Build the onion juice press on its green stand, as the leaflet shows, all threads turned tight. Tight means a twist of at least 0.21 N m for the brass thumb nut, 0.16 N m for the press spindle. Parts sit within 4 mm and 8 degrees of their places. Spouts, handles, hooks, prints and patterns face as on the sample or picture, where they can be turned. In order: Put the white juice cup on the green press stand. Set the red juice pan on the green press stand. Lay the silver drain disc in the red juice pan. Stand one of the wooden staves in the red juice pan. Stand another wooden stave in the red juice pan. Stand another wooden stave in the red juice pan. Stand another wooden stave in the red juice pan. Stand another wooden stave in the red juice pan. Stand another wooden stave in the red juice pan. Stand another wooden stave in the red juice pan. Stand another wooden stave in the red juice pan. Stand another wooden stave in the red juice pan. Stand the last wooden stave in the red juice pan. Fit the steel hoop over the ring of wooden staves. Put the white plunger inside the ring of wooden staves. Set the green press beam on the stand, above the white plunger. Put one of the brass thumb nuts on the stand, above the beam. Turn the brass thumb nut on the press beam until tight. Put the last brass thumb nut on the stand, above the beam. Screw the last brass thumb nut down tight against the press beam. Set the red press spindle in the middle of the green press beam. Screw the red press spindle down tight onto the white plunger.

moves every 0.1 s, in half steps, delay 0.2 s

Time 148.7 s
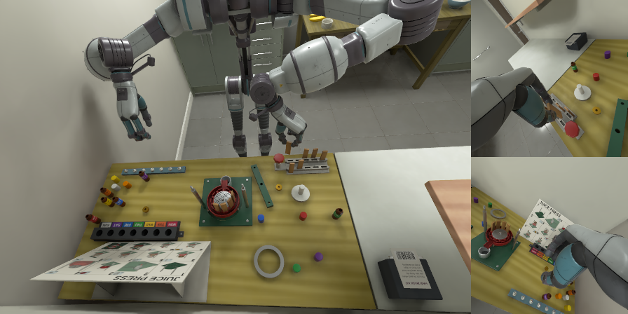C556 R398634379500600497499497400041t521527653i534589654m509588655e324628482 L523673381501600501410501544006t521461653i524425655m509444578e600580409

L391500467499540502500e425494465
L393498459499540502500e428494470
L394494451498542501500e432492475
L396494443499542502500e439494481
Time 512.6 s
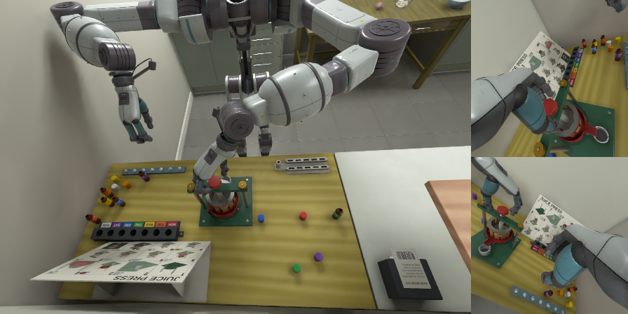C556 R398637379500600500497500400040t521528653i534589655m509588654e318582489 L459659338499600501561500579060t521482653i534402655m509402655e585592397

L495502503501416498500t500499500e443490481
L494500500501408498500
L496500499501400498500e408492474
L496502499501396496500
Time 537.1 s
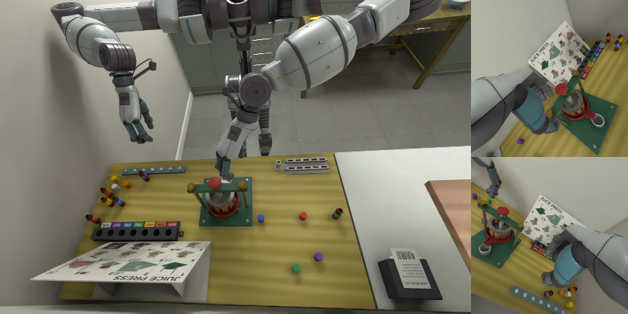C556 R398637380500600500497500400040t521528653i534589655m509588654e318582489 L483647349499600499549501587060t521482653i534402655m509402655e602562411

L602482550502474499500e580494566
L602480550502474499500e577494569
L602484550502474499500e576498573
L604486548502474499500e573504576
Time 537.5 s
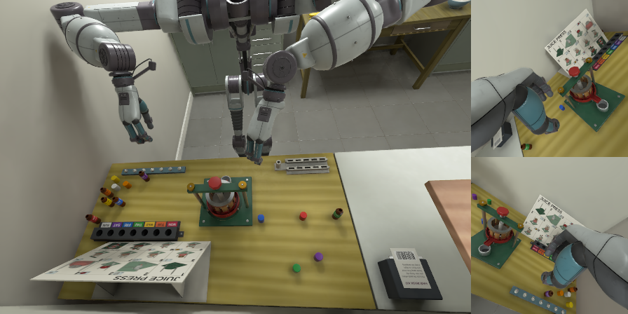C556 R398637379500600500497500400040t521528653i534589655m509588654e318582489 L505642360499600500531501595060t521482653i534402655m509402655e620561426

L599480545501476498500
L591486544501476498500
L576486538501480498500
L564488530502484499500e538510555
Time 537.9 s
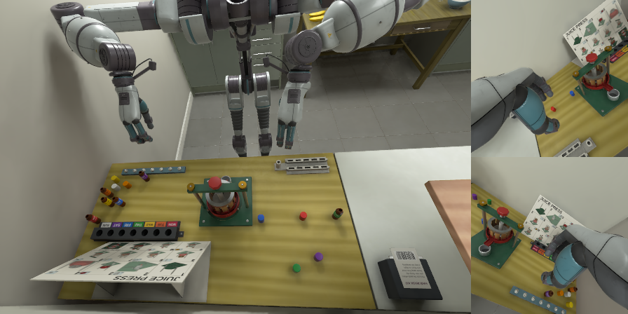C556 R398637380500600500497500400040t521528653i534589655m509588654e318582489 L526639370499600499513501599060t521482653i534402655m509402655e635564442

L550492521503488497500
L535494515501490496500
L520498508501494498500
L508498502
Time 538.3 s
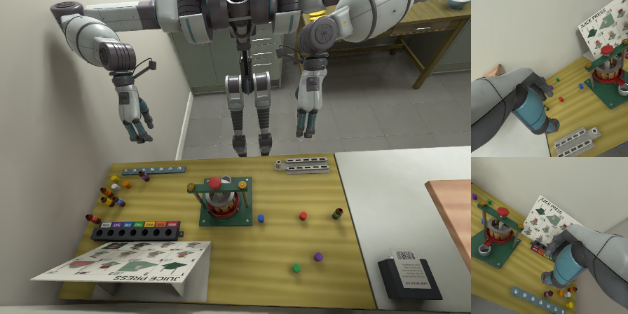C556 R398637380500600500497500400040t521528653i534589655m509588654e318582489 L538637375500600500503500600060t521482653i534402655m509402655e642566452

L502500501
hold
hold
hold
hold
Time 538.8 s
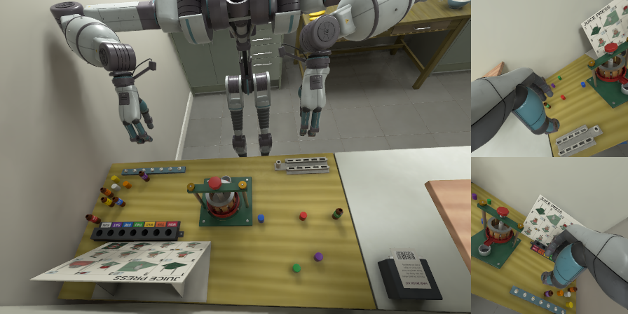C556 R398637379500600500497500400040t521528653i534589655m509588654e318582489 L538637376500600500503500600060t521482653i534402655m509402655e643566453

hold
L502500499
hold
L500500500
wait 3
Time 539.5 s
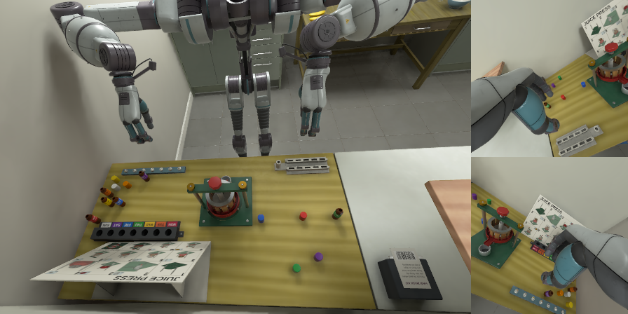C556 R398637379500600500497500400040t521528653i534589655m509588654e318582489 L538637375500600500503500600060t521482653i534402655m509402655e643567453

hold
hold
hold
hold
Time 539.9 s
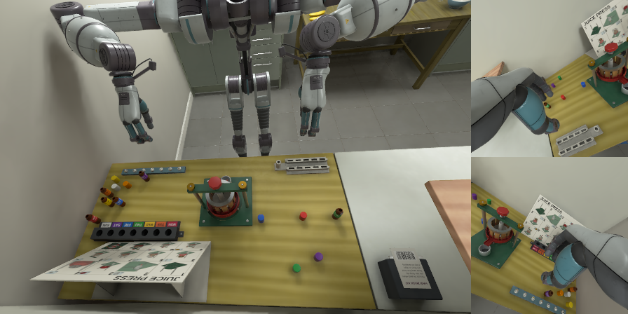C556 R398637379500600500497500400040t521528653i534589655m509588654e318582489 L538637375500600500503500600060t521482653i534402655m509402655e643567453

hold
hold
hold
hold
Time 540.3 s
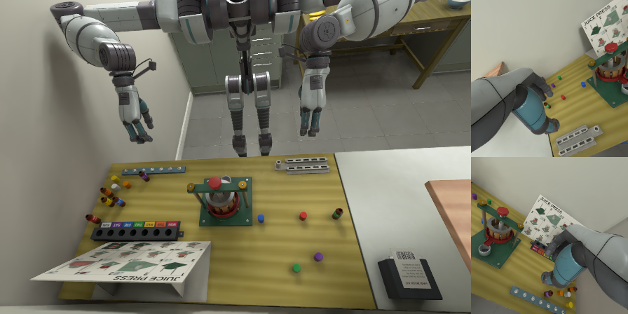C556 R398637379500600500497500400040t521528653i534589655m509588654e318582489 L538637375500600500503500600060t521482653i534402655m509402655e643567453

done
